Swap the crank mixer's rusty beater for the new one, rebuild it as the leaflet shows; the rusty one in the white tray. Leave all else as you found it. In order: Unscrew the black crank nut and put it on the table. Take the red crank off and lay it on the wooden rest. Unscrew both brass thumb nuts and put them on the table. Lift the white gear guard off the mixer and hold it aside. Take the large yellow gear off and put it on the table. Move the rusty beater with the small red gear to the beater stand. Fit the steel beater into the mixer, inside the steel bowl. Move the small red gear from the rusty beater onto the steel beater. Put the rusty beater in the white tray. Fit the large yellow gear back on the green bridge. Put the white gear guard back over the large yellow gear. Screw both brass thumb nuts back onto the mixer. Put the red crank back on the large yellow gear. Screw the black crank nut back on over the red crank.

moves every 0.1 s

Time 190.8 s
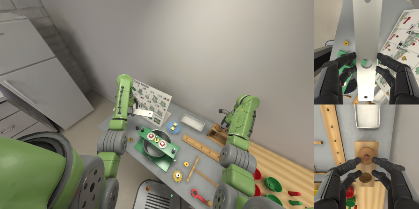C549 R617668341500600500559500581025t519480647i518520647m482520647r482480646e578619276 L456652366500600500522501598044t519529646i518470646m482470646r482530646e454611292

R498499496501519500500 Li498531489m498531489r498469488
R498499496500518500500 Li498531489m498531489r498469488
R498499497500509500500 Li498531489m498531489r498469488
R499499498 Li498531489m498531489r498469488
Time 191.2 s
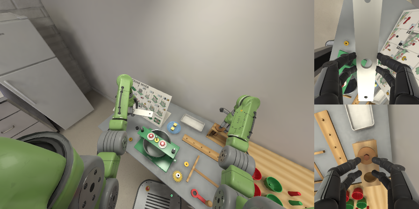C549 R617668340500600500574500567025t519480647i518520647m482520647r482480646e577620275 L456652366500600500522501598044t519529646i518470646m482470646r482530646e454611292

Li498531489m498531489r498469488
Li498531489m498531489r498469488
R500501499 Li498531489m498531489r498469488
R500503499 Li498531489m498531489r498469488
R499504499 Li498531489m498531489r498469488
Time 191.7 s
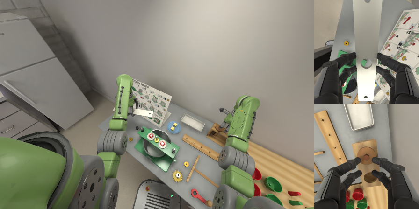C549 R617668340500600500575500567025t519480647i518520647m482520647r482480646e577621275 L456652366500600500522501598044t519529646i518470646m482470646r482530646e454611292

R499504499 Li498531489m498531489r498469488
R499504499 Li498531489m498531489r498469488
R500504499 Li498531489m498531489r498469488
R500503499 Li498531489m498531489r498469488
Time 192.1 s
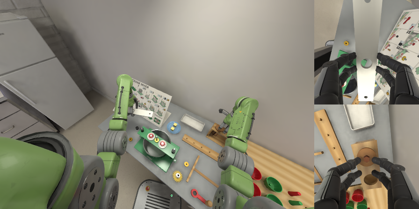C549 R617670340500600500574500567025t519480647i518520647m482520647r482480646e577622275 L456652366500600500522501598044t519529646i518470646m482470646r482530646e454611292

R500503498 Li498531489m498531489r498469488
R500503498 Li498531489m498531489r498469488
R499504499 Li498531489m498531489r498469488
R499503499 Li498531489m498531489r498469488
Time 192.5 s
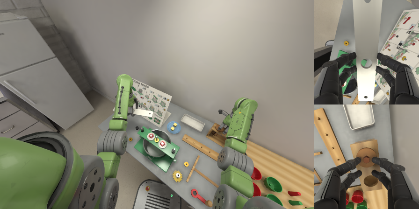C549 R617673340500600500575500567025t519480647i518520647m482520647r482480646e577623275 L456652366500600500522501598044t519529646i518470646m482470646r482530646e454611292

Li498531489m498531489r498469488
R499499499 Li498531489m498531489r498469488
Li498531489m498531489r498469488
Li498531489m498531489r498469488
Li498531489m498531489r498469488
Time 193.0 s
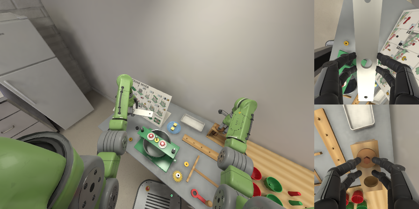C549 R617672340500600500574500567025t518480647i518520647m482520647r482480646e577623275 L456652366500600500522501598044t519529646i518470646m482470646r482530646e454611292

Li498531489m498531489r498469488
Li498531489m498531489r498469488
Rt500505500i500495500m500495500r500505500 Li498531489m498531489r498469488
R500500498 Li498531489m498531489r498469488
Rt500505500i500495500m500494500r500505500 Li498531489m498531489r498469488
Rt500505500i500495500m500494500r500505500 Li498531489m498531489r498469488
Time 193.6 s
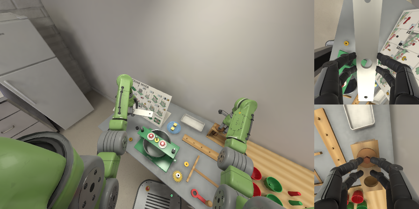C549 R617672340500600500574500567015t518485647i518516647m482515647r482485647e577623275 L456652366500600500522501598044t519529646i518470646m482470646r482530646e454611292

Rt500505500i500495500m500494500r500505500 Li498531489m498531489r498469488
Rt500505500i500499500m500494500r500505500 Li498531489m498531489r498469488
R499501499t500500499i500501500m500494500r500505500 Li498531489m498531489r498469488
Rt500500499m500494499r500505500 Li498531489m498531489r498469488
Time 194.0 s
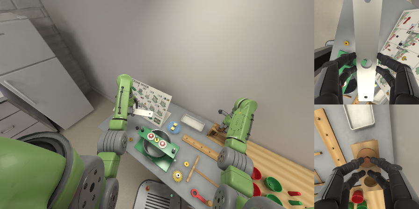C549 R617672340500600500574500567013t518487647i518516647m482508647r482490647e577623275 L456652366500600500522500598044t519529646i518470646m482470646r482530646e454611292

Rr500505500 Li498531489m498531489r498469488
Ri500499500m500499500r500503500 Li498531489m498531489r498469488
Rt500505498i500493498m500494497r500506497 Li498531489m498531489r498469488
Rt500510496i500487495m500487494r500512494 Li498531489m498531489r498469488
Rt500512495i500483493m500483491r500515491 Li498531489m498531489r498469488
Rr500514492 Li498531489m498531489r498469488
Li498531489m498531489r498469488
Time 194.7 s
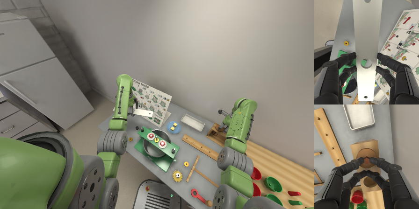C549 R617673340500600500574500567010t518488646i518514646m482505646r482494645e577623275 L456652366500600500522500598044t519529646i518470646m482470646r482530646e454611292

Rr500514493 Li498531489m498531489r498469488
Li498531489m498531489r498469488
Li498531489m498531489r498469488
R500495499 Li498531489m498531489r498469488
R500487499 Li498531489m498531489r498469488
R500479499 Li498531489m498530489r498469488
R499476499 Li498531489m498530489r498469488
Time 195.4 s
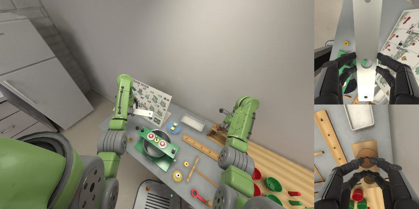C549 R617668340500600500574500567010t518488646i518514646m482505646r482494645e577621275 L456652366500600499522501598044t519529646i518470646m482470646r482530646e454611292

R499473498 Li498531489m498531489r498469488
R499470498 Li498531489m498531489r498469488
R500465499 Li498531489m498531489r498469488
R500459500 Li498531489m498530489r498469488
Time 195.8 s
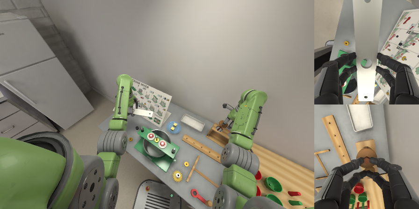C549 R617655340500600501574499567010t518488646i518514646m482505646r482494645e578614276 L456652366500600500522501598044t519529646i518470646m482470646r482530646e454611292

R498459501 Li498531489m498530489r498469488
R495468502500499501500 Li498531489m498531489r498469488
R487480508500498500500 Li498531489m498531489r498469488
R475491517500497500500 Li498531489m498531489r498469488
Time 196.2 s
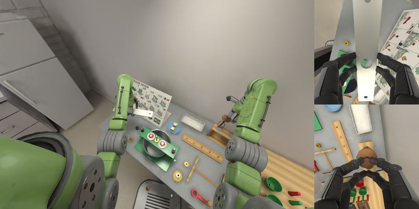C549 R614642342500600501573500568010t518488646i518514646m482505646r482494645e577605279 L456652366500600500522501598044t519529646i518470646m482470646r482530646e454611292

R465498525500497500500 Li498531489m498530489r498469488
R458506531500496500500 Li498531489m498530489r498469488
R456511533500494500500 Li498531489m498531489r498469488
R455515533500494500500 Li498531489m498531489r498469488
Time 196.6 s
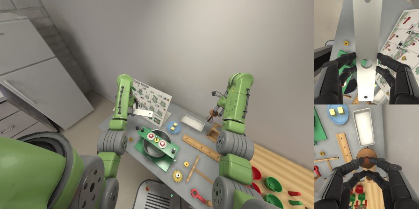C549 R597644356500600500569500573010t518488646i518514646m482505646r482494645e571606287 L456652366500600500522500598044t519529646i518470646m482470646r482530646e454611292

R456517532501494500500 Li498531489m498531489r498469488
R457520531501494501500 Li498531489m498530489r498469488
R459523529501495501500 Li498531489m498530489r498469488
R462526527501495500500 Li498531489m498531489r498469488
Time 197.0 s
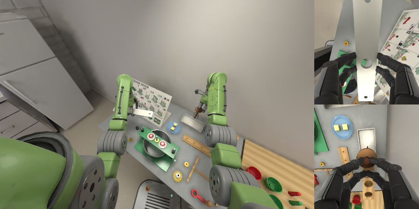C549 R579653370500600499562501578010t518488646i518514646m482505646r482494645e564609297 L456652366500600500522500598044t519529646i518470646m482470646r482530646e454611291

R470527522502496500500 Li498531489m498531489r498469488
R480527514502497500500 Li498531489m498530489r498469488
R490522506 Li498531489m498530489r498469488
R498514500 Li498531489m498530489r498469488
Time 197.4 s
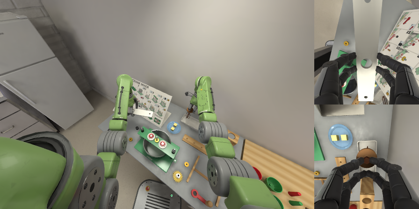C549 R569665377500600499558500581010t518488646i518514646m482505646r482494645e559610301 L456652366500600500522500598044t519529646i518470646m482470646r482530646e455611291

R501507498501500501500 Li498531489m498531489r498469488
Li498531489m498531489r498469488
Li498531489m498530489r498469488
Li498531489m498530489r498469488
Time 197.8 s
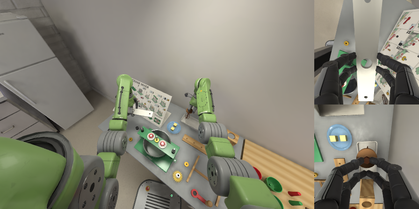C549 R569667378500600500558500581010t518488646i518514646m482505646r482494645e559611301 L456652366500600500522500598044t519529646i518470646m482470646r482530646e454611291

Li498531489m498530489r498469488
Li498531489m498531489r498469488
R501499498 Li498531489m498531489r498469488
R502499497 Li498531489m498530489r498469488
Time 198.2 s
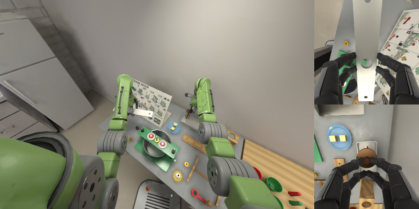C549 R569667377500600500558500581010t518488646i518514646m482505646r482494645e559611301 L456652366500600499522501598044t519529646i518470646m482470646r482530646e455611291

Li498531489m498530489r498469488
Li498531489m498530489r498469488
Li498531489m498531489r498469488
Li498531489m498531489r498469488
Li498531489m498530489r498469488
Li498531489m498530489r498469488
Li498531489m498530489r498469488
Li498531489m498530489r498469488
Li498531489m498530489r498469488
Li498531489m498530489r498469488
Li498531489m498530489r498469488
R500500498 Li498531489m498530489r498469488
R500505499 Li498531489m498530489r498469488
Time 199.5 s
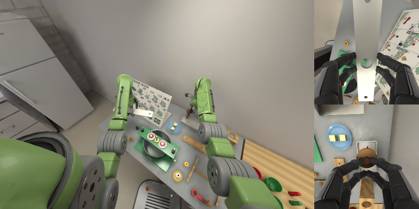C549 R569667377500600500558500581010t518488646i518514646m482505646r482494645e559611301 L456652366500600500522501598044t519529646i518470646m482470646r482530646e455611291

R499510500 Li498531489m498530489r498469488
R499513499 Li498531489m498530489r498469488
R501513498 Li498531489m498530489r498469488
R505509495 Li498531489m498530489r498469488
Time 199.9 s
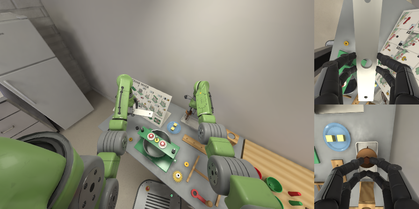C549 R569673378500600500558501581010t518488646i518514646m482505646r482494645e559612301 L456652366500600500522501598044t519529646i518470646m482470646r482530646e455611291

R509506492 Li498531489m498530489r498469488
R511504490 Li498531489m498530489r498469488
R512503489 Li498531489m498530489r498469488
R513501490 Li498531489m498530489r498469488
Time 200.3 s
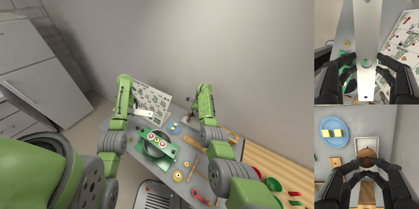C549 R574675374500600500558500581010t518488646i518514646m482505646r482494645e561616298 L456652366500600500522501598044t519529646i518470646m482470646r482530646e454611291

R513502490 Li498531489m498530489r498469488
R514504488 Li498531489m498530489r498469488
R516505487 Li498531489m498530489r498469488
R517507486 Li498531489m498530489r498469488
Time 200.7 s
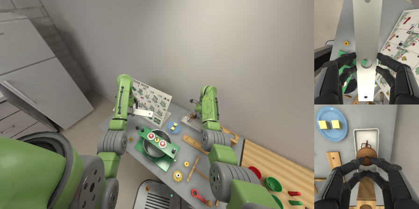C549 R580676371499600501558500581010t519488646i518514646m482505646r482494645e564619295 L456652366500600500522500598044t519529646i518470646m482470646r482530646e455611292

R518509485500500499500 Li498531489m498530489r498469488
R518511486 Li498531489m498530489r498469488
R517513486 Li498531489m498530489r498469488
R515514487 Li498531489m498530489r498469488
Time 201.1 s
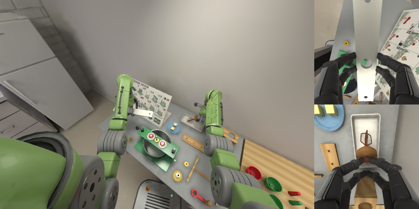C549 R587680365500600501558500581010t518488646i518514646m482505646r482494645e566623290 L456652366500600500522501598044t519529646i518470646m482470646r482530646e454611292

R513515489 Li498531489m498530489r498469488
R510518492 Li498531489m498530489r498469488
R506520494 Li498531489m498530489r498469488
R502521497 Li498531489m498530489r498469488
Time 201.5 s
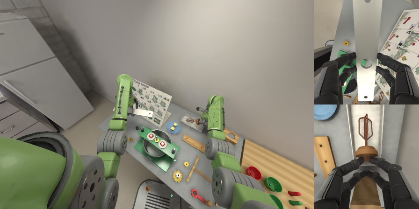C549 R592689361500600500558500581010t518488646i518514646m482505646r482494645e568626287 L456652366500600500522500598044t519529646i518470646m482470646r482530646e454611292

R498521500 Li498531489m498530489r498469488
R495518502 Li498531489m498530489r498469488
R494514502 Li498531489m498530489r498469488
R495511501 Li498531489m498530490r498469488
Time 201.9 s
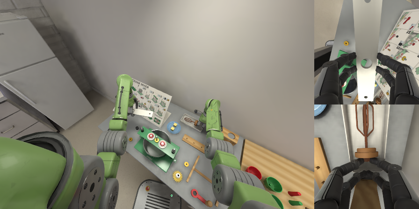C549 R590697362500600500558500581010t518488646i518514646m482505646r482494645e568626288 L456652366500600500522501598044t519529646i518470646m482470646r482530646e454611292

R497506501 Li498531489m498530490r498469488
R499503500 Li498531489m498530489r498469488
Li498531489m498531489r498469488
R499499498500499500500 Li498531489m498531489r498469488
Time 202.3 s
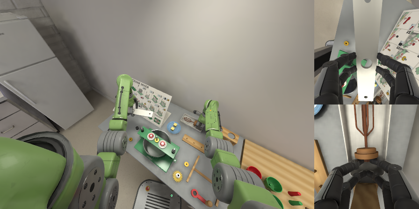C549 R590699363500600501558500581009t518488646i518514646m482505646r482494645e568626289 L456652366500600500522500598044t519529646i518470646m482470646r482530646e454611292

Li498531489m498531489r498469488
R500500499 Li498531489m498531489r498469488
Li498531489m498531489r498469488
Rt500508497i500488496m500489495r500511495 Li498531489m498531489r498469488
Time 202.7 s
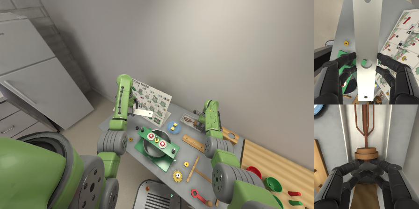C549 R590699363500600500558500582010t518488646i518514646m482505646r482494645e568626289 L456652366500600500522501598044t519529646i518470646m482470646r482530646e454611292

Rt500503499i500496499m500496499r500504499 Li498531489m498531489r498469488
Rt500499500i500501500m500501500r500499500 Li498531489m498531489r498469488
Rt500499500i500501500m500501500r500499500 Li498531489m498531489r498469488
Rt500498500i500501500m500502500r500498500 Li498531489m498531489r498469488
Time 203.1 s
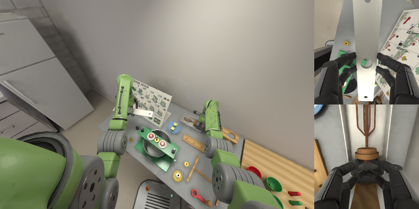C549 R590699363500600500558500582013t518487646i518516647m482506646r482492646e568626289 L456652366500600500522501598044t519529646i518470646m482470646r482530646e454611292

Rt500497500i500502500m500502500r500498500 Li498531489m498531489r498469488
Rt500494500i500506500m500507500r500493500 Li498531489m498531489r498469488
Rt500493500i500507500m500512500r500490500 Li498531489m498531489r498469488
Rt500496500i500504500m500511500r500490500 Li498531489m498531489r498469488
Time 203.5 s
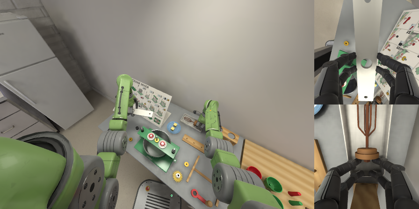C549 R590699363500600500558500582025t518480646i518521647m482514646r482485646e568626289 L456652366500600500522501598044t519529646i518470646m482470646r482530646e454611292

Ri500501500m500508500 Li498531489m498531489r498469488
Ri500499500 Li498531489m498531489r498469488
Li498531489m498531489r498469488
R500498499i500499500 Li498531489m498531489r498469488
Li498531489m498531489r498469488
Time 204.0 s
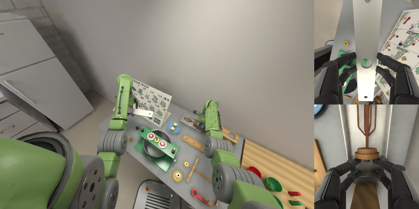C549 R590699363500600500558500582025t518480646i518521647m482520646r482480646e568626289 L456652366500600500522501598044t519529646i518470646m482470646r482530646e454611292

Li498531489m498531489r498469488
Li498531489m498531489r498469488
Li498531489m498531489r498469488
R500498498t500496500i500503500m500504500r500496500 Li498531489m498531489r498469488
R500490498t500491500i500509500m500510500r500491500 Li498531489m498531489r498469488
R500481498t500486500i500514500m500515500r500486500 Li498531489m498531489r498469488
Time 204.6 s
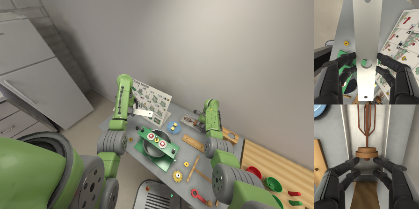C549 R590696363500600501558499582036t518474646i518526647m482526646r482474646e567626289 L456652366500600499522501598044t519529646i518470646m482470646r482530646e454611291

R499475498t500483500i500517500m500517500r500483500 Li498531489m498531489r498469488
R499473498500498500500t500486500i500515500m500514500r500485500 Li498531489m498531489r498469488
R497477493500484500500 Li498531489m498531489r498469488
R494482487499469500500 Li498531489m498531489r498469488
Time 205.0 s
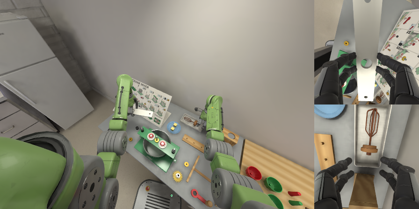C549 R589686361500600501543499590068t518458646i518542647m482541646r482458646e567626287 L456652366500600499522501598044t519529646i518470646m482470646r482530646e454611291

R491489482499460500500 Li498531489m498531489r498469488
R490493480500455500500 Li498531489m498531489r498469488
R490496480500453500500 Li498531489m498531489r498469488
R491497481499454500500 Li498531489m498531489r498469488
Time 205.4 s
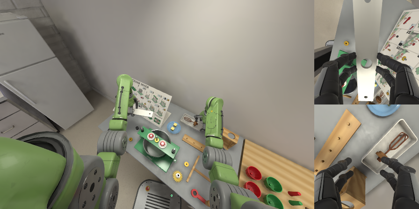C549 R585683353500600501477499597069t518457646i518543647m482542646r482458646e564630280 L456652366500600499522501598044t519529646i518470646m482470646r482530646e454611292

R491498481499453500500 Li498531489m498531489r498469488
R492498482499453500500 Li498531489m498531489r498469488
R492499483499453500500 Li498531489m498531489r498469488
R492499483500453500500 Li498531489m498531489r498469488
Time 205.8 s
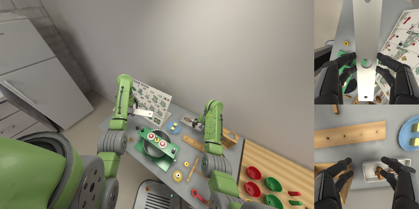C549 R581683346500600500419500559069t518457646i518543647m482542646r482458646e561632273 L456652366500600499522501598044t519529646i518470646m482470646r482530646e454611292

R493499482500453500500 Li498531489m498531489r498469488
R493499482499453500500 Li498531489m498531489r498469488
R493500482499454500500 Li498531489m498531489r498469488
R493501482500454500500 Li498531489m498531489r498469488
